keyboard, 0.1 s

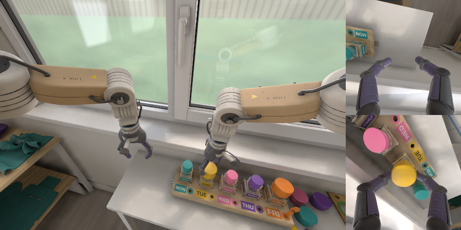R 146 503 308, -1 100 1, -81 0 -58, 51, tips 0 -33 146, 0 35 146. L -138 462 335, 0 100 0, -100 0 4, 54, tips 0 35 146, 0 -35 147. Base. Camera 645, 0 61 79, 100 0 0

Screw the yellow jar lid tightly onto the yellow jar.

R> e12 x15 L> x1
